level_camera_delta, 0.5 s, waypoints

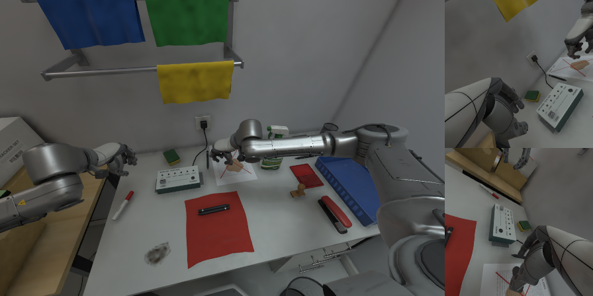R -1 548 490, 4 99 10, -93 0 37, 11, tips 16 32 123, 18 70 124, 7 47 80, -11 43 71. L -335 449 377, 2 98 17, -14 18 -97, 26, tips 15 -29 134, 25 -72 135, 7 -72 135, -11 -72 131. Base. Head -11 43. Camera 1412, 0 68 73, 100 0 0

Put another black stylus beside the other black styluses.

R422595633507447499501t500500500i500500500m500500499r500500500 L500500500500500500501t500501500i500500500r500500500 B500500500
